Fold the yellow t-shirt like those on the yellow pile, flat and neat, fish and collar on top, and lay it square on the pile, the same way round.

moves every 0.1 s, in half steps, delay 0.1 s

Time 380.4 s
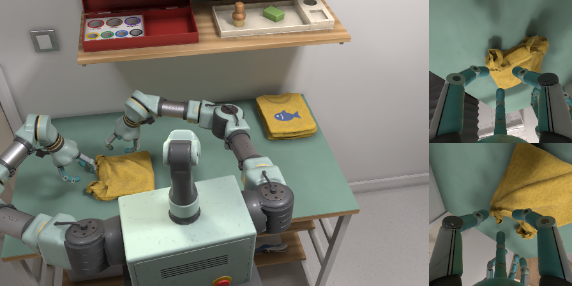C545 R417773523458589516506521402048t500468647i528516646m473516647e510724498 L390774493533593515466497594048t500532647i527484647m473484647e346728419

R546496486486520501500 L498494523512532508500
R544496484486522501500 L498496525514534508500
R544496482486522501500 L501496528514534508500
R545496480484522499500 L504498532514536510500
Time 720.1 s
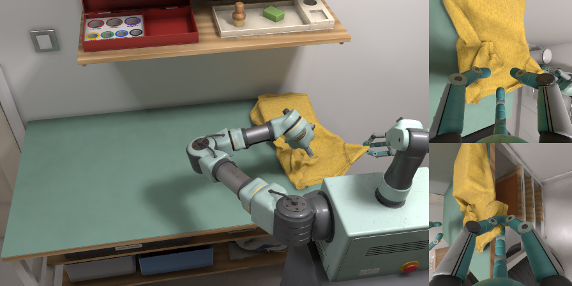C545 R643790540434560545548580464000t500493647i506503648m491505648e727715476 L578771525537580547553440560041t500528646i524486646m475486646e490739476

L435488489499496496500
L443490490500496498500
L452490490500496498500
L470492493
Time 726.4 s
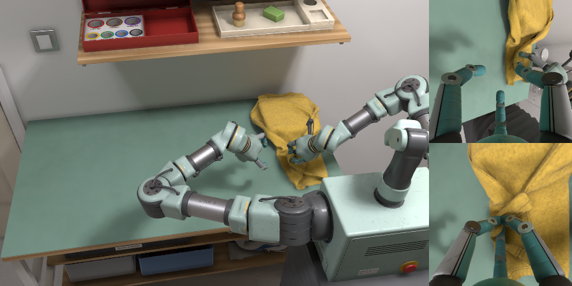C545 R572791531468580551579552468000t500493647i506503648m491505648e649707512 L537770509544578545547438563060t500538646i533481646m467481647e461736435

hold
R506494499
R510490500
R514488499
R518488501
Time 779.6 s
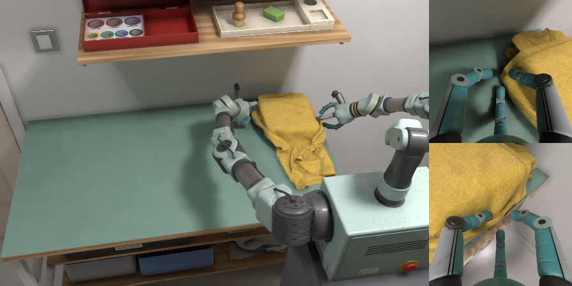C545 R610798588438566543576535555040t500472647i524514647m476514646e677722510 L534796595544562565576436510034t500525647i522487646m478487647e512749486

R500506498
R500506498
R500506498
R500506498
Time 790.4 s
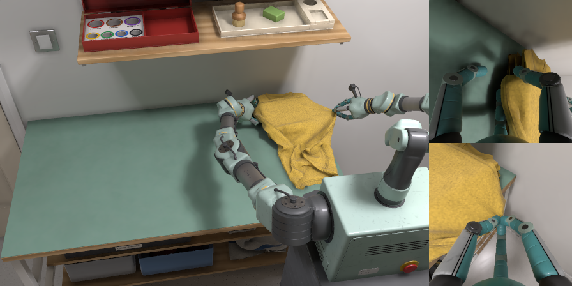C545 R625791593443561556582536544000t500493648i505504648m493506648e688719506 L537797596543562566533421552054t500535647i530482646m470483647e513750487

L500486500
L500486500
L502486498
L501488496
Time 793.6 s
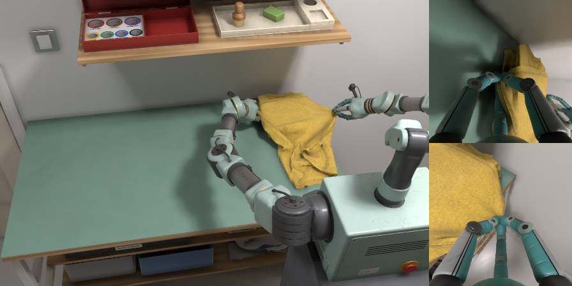C545 R625791593443561556582536544000t500494648i505504648m493506648e688719506 L541794593542562566526422557001t500508648i506497648m490494649e507751484

Lt500486493i485508490m517510490
Lt500477486i474514479m528517479
Lt500472480i468518470m535521469
hold
Li469517471m534521470
hold
L501498496
hold
R500500498t500525483i472483474m529481474
R498504498t500505493i491494489m511492489
R495510497498502502500t500481499i514507498m487505497
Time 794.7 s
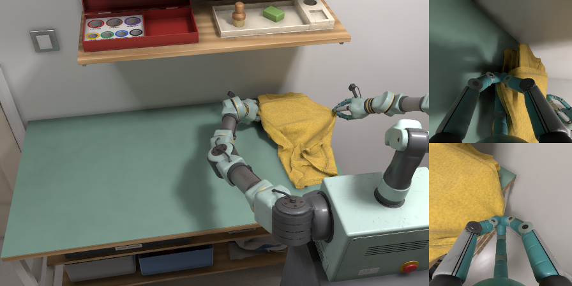C545 R625791593443561556582536544000t500493648i506504648m493506648e688719506 L541794593542562566526422557000t500506647i505498647m492494648e507751484

R495514497t500476499i523512499m479510499
R495518497497504505500t500474501i526515502m476513501
R496520499497506505500t500487500i515509501m486508501
R496520501497506507500t500496500i505503500
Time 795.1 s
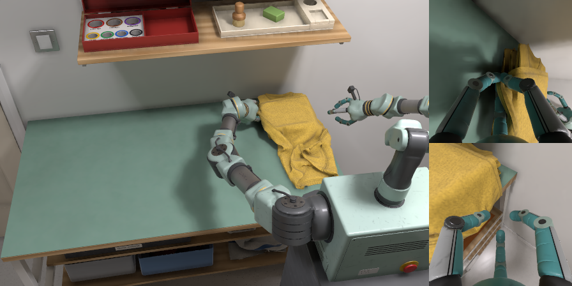C545 R624794593443561556582538542047t500468646i527515646m473516646e688721507 L541795593542562566526422557000t500506647i505498647m492494648e507751484

R498520500495508507500
R500518502494508509500m500500501
R503516506492510510500
R506514509492512512500
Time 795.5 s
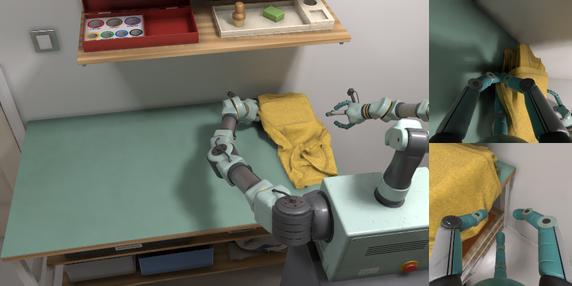C545 R624798594443560556582544537052t500467646i529517646m471517647e687726507 L541795593542562566526422557000t500506647i505498647m492494648e507751484

R508514513490516514500
R511512516487518517500
R514512520485518517500
R510510521485518517500
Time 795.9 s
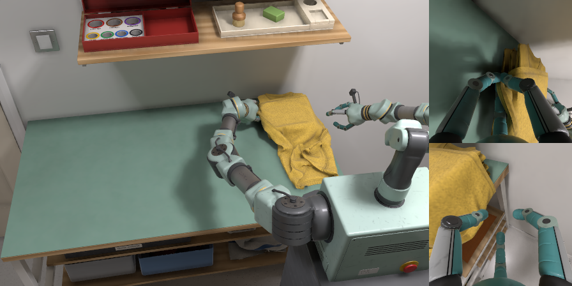C545 R625801596443559557581553526051t500467646i529517646m471517647e686730507 L541795593542562566526422557000t500506647i505498647m492494648e507751484

R505512517487518517500
R499510514489518516500
R498510513488516514500
R496510511488514514500
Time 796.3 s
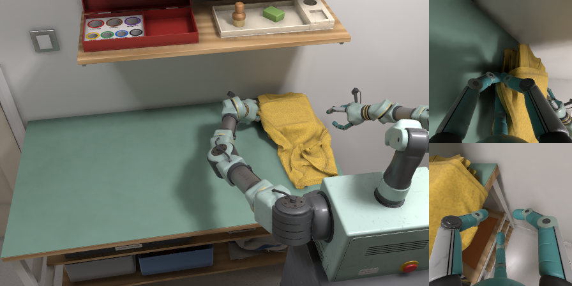C545 R626804600443558559577562513051t500467646i529517646m471517647e683735507 L541795593542562566526422557000t500506647i505498647m492494648e507751484

R494508511490514514500
R494508509490514512500
R494506509492512512500
R493504505492510510500
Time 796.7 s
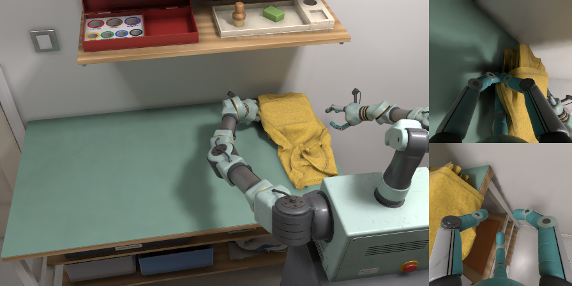C545 R625806603444557560573569503051t500467646i529517646m471517647e680738508 L541795593542562566526422557000t500506647i505498647m492494648e507751484

R492504503494508509500
R496502503
hold
R500496498500502500500
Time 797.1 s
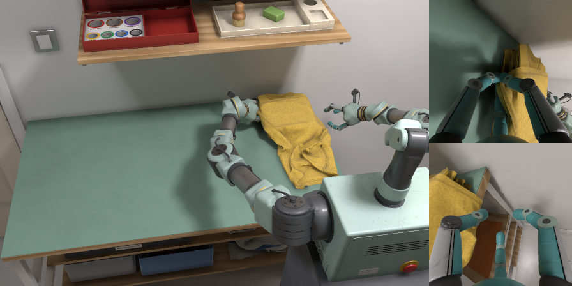C545 R624807604443557560569572497051t500467646i529517646m471517647e677740508 L541795593542562566526422557000t500506647i505498647m492494648e507751484

hold
hold
hold
R497496496t500495500i504502500m496502499
R494494499
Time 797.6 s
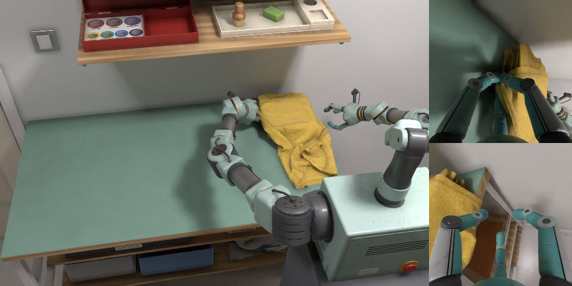C545 R624807604444557560569572496051t500467646i529517646m471517647e677740509 L541795593542562566526422557000t500506647i505498647m492494648e507751484

R490494502
R488492502t500499500m499501500
R488492502
R488492502
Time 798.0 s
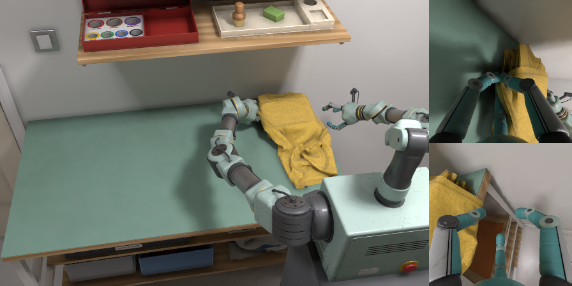C545 R623807605444557560569572496060t500462646i533519646m467519646e675740509 L541795593542562566526422557000t500506647i505498647m492494648e507751484

R489492504
R488494502
R488494502
R488492502
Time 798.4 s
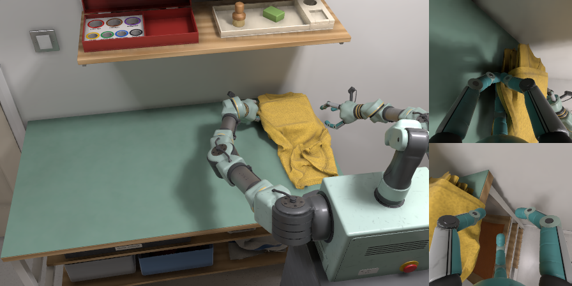C545 R621806606444557560569572496060t500462646i533519646m467519646e672740510 L541795593542562566526422557000t500506647i505498647m492494648e507751484

R486492502
R488492502
R488492500
R488492500
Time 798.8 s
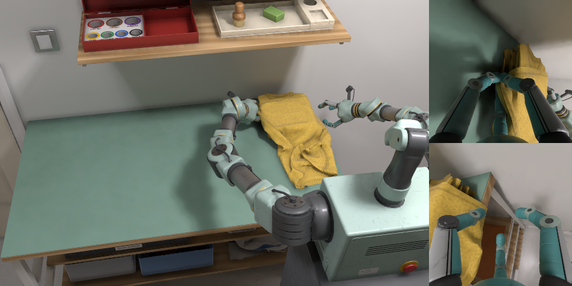C545 R619805607444557560569572496060t500462646i533519646m467519646e669741510 L541795593542562566526422557000t500506647i505498647m492494648e507751484

R488492500
R488492502
R488494500
R488492500
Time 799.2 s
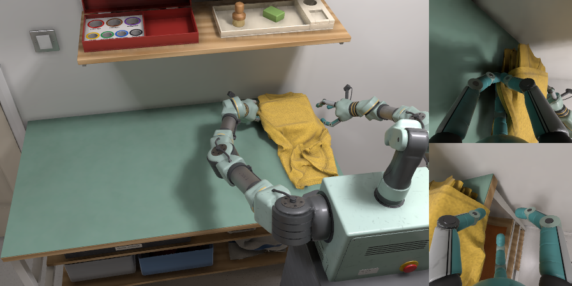C545 R617805608444557560569572496060t500462646i533519646m467519646e666741510 L541795593542562566526422557000t500506647i505498647m492494648e507751484

R486492499
R488492500
R488492500
R487494498
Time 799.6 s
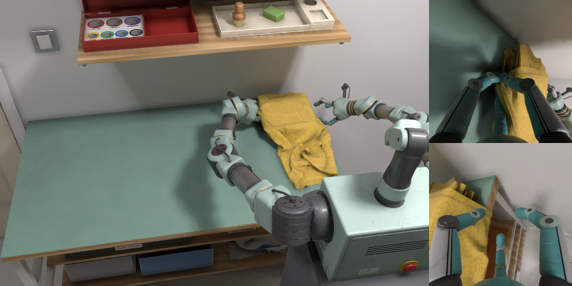C545 R615804610444557560569572496060t500462646i533519646m467519646e663742511 L541795593542562566526422557000t500506647i505498647m492494648e507751484

R486492499
R487492498
R487492498
R487492496
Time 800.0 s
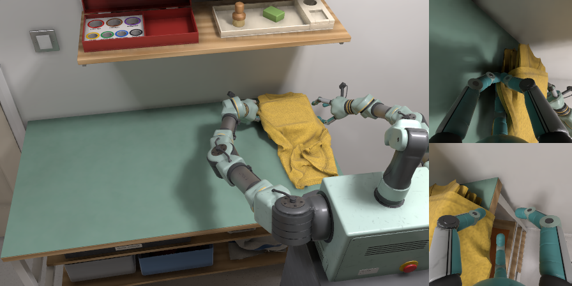C545 R612804611444557560569572496060t500462646i533519646m467519646e660742511 L541795593542562566526422557000t500506647i505498647m492494648e507751484

R489490496
R491486496
R493484495
R495482495
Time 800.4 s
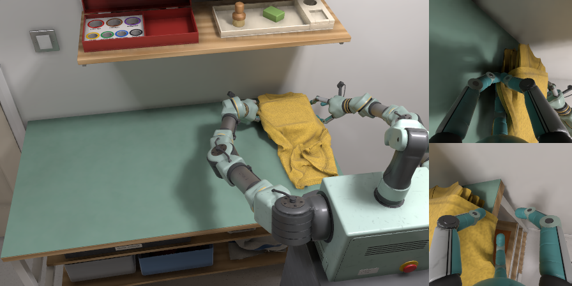C545 R610803611444557560569572496060t500462646i533519646m467519646e657743511 L541795593542562566526422557000t500506647i505498647m492494648e507751484

R497482494
R499480494
R501480494
R501480494
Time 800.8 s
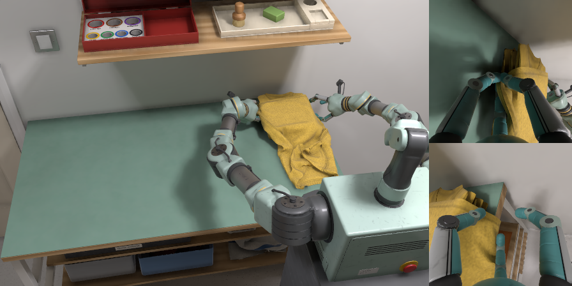C545 R609801612444557560569572496060t500462646i533519646m467519646e657741511 L541795593542562566526422557000t500506647i505498647m492494648e507751484

R499482492
R499482492
R499480494
R499480494
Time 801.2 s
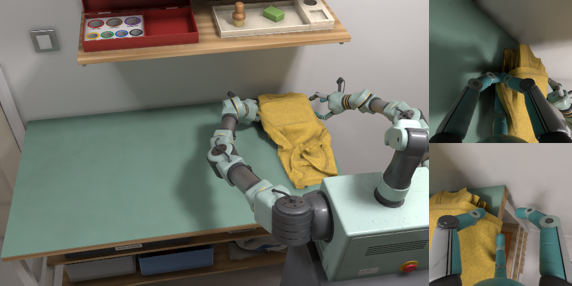C545 R609798612444557560569572496060t500462646i533519646m467519646e658738512 L541795593542562566526422557000t500506647i505498647m492494648e507751484

R499482494
R499482492
R497484492
hold
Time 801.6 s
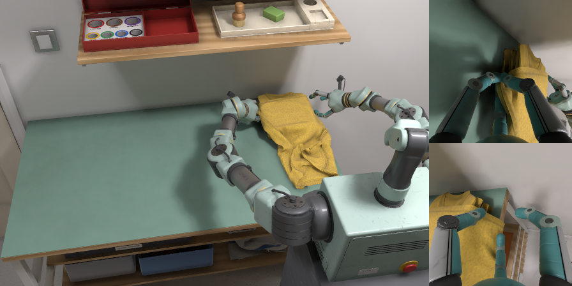C545 R609796612444557560569572496060t500462646i533519646m467519646e659736512 L541795593542562566526422557000t500506647i505498647m492494648e507751484

hold
hold
R501496494
hold
R503496493500498500500t500505500i496498500m504497500
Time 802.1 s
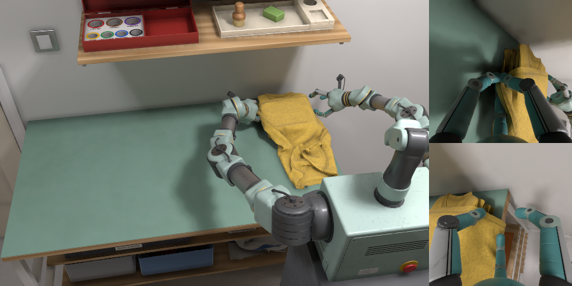C545 R608795612444557560569572496060t500462646i533519646m467519646e659735512 L541795593542562566526422557000t500506647i505498647m492494648e507751484

R505496493504496497500
R507494495505494495500t500505500
R511494496508492490500t500503500i496498500m503498500
R511494496510490488500t500505499i494497499m506497499
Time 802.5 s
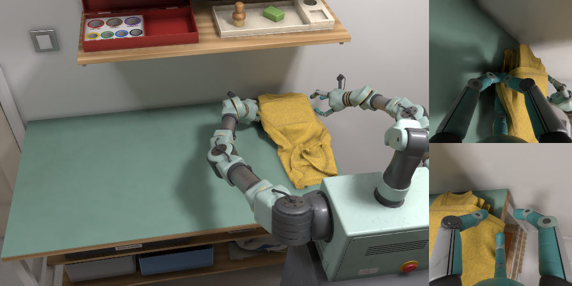C545 R609795612443557560570571499051t500467646i529517646m471517646e660736512 L541795593542562566526422557000t500506647i505498647m492494648e507751484

R513494496512488488500t500501500i499500500m501500500
R511494494514486485500t500504499i495497499m505497499
R509494494515484483500t500499501i501500501m499501501
R507494493517482483500
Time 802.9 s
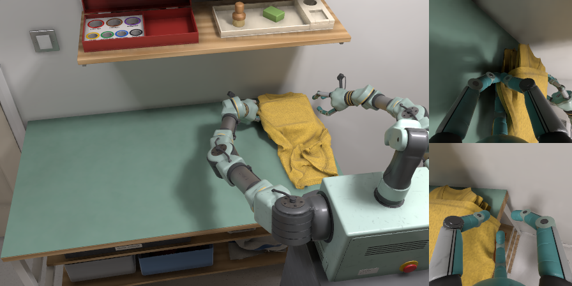C545 R611794612444557560576565510042t500471646i525514646m475514646e660736512 L541795593542562566526422557000t500506647i505498647m492494648e507751484

R503494493519482480500i502501501m498501501
R503496493521480480500
R499496492523480480500
R499498492523480480500
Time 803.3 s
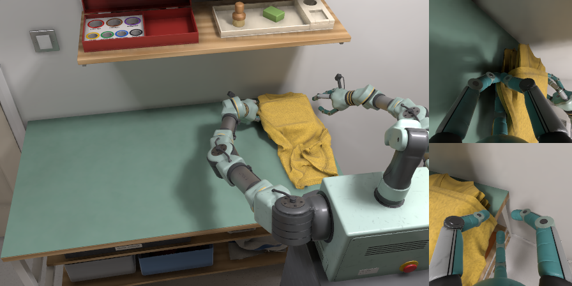C545 R611794612443557560581554525045t500469647i526515647m474515647e661736512 L541795593542562566526422557000t500506647i505498647m492494648e507751484

R497500492521480480500
R495500493521482480500
R495500493519482482500
R492498491517484483500
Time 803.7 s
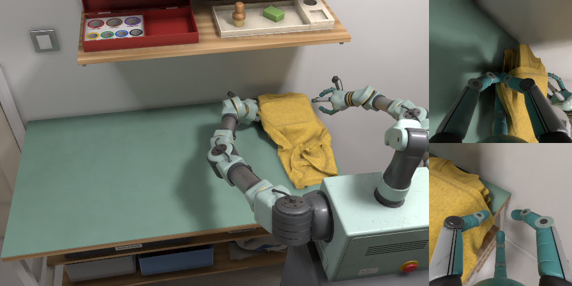C545 R611795612443556560582539541045t500469647i526515647m474515647e661737512 L541795593542562566526422557000t500506647i505498647m492494648e507751484

R494498491514488485500
R492498491510490490500
R494500491507494495500
R494504491
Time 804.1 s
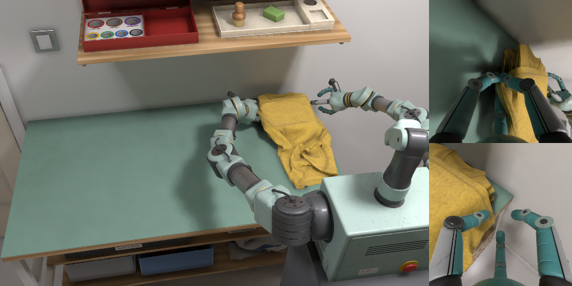C545 R610795612443556560582529550045t500469647i526515647m474515647e661738512 L541795593542562566526422557000t500506647i505498647m492494648e507751484

R494506489
R494508489
R494508489
R496508491
